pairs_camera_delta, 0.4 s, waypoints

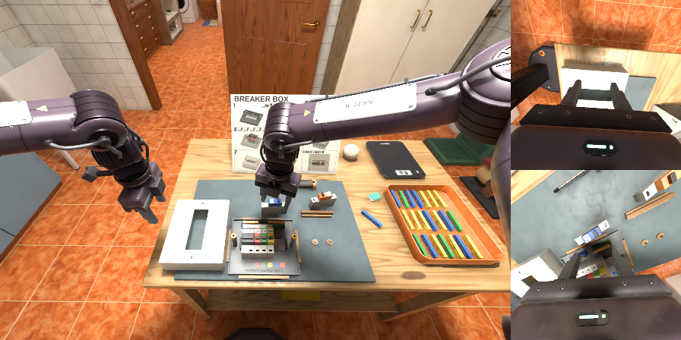R 58 91 624, 0 68 74, 93 28 -25, 60. L -257 101 553, 0 67 74, 2 -74 67, 54. Base. Camera 651, 0 -67 -74

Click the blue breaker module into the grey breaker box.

R: position x=+4 y=-20 z=+24 rotation rx=+0.3 ry=-15.9 rz=-17.8 | L: position x=+0 y=+0 z=+0 | base forward=+0 left=+0 turn_left=+0.0
